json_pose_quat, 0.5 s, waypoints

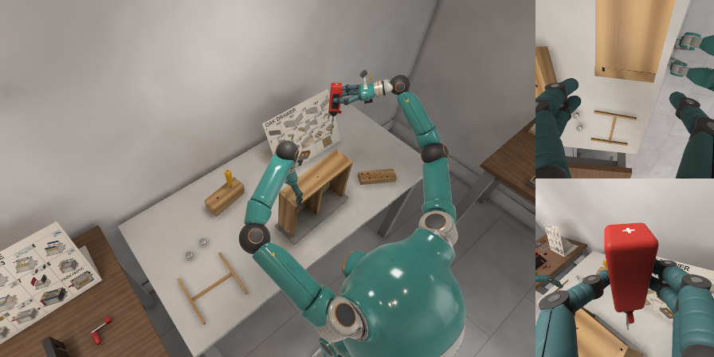R 646 -319 506, 67 65 -35, 61 -75 -24, 34, tips 0 -22 142, 12 29 148, -12 29 148. L 507 43 332, -1 -1 -100, -99 -13 1, 109, tips 0 64 145, 12 -63 147, -12 -62 147. Base. Camera -43 533 1403, 48 -35 -80, -61 -79 -2
{"right": {"position": [0.646, -0.319, 0.506], "rotation": [0.281, -0.795, -0.209, -0.495], "gripper": 0.034, "thumb": [0.000, -0.022, 0.142], "index": [0.012, 0.029, 0.148], "middle": [-0.012, 0.029, 0.148]}, "left": {"position": [0.507, 0.043, 0.332], "rotation": [0.008, 0.753, -0.658, 0.000], "gripper": 0.109, "thumb": [0.000, 0.064, 0.145], "index": [0.012, -0.063, 0.147], "middle": [-0.012, -0.062, 0.147]}, "base": [0.000, 0.000, 0.000]}

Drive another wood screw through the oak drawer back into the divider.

{"right": {"position": [0.583, -0.185, 0.554], "rotation": [0.381, -0.676, -0.438, -0.455], "gripper": 0.019, "thumb": [0.000, 0.018, 0.116], "index": [0.012, -0.009, 0.131], "middle": [-0.012, -0.009, 0.133]}, "left": {"position": [0.510, 0.032, 0.332], "rotation": [-0.001, 0.731, -0.682, -0.003], "gripper": 0.110, "index": [0.012, -0.063, 0.146], "middle": [-0.012, -0.063, 0.146]}}
